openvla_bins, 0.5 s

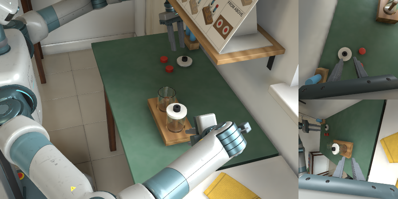R 130 116 1050, -20 8 98, 19 98 -4, 26. L 131 -242 1559, 17 89 42, -80 37 -47, 41. Base. Camera 1720, 1 -75 -66

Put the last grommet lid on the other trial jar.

128 128 128 128 128 128 51 142 142 130 129 128 128 81 128 128 128
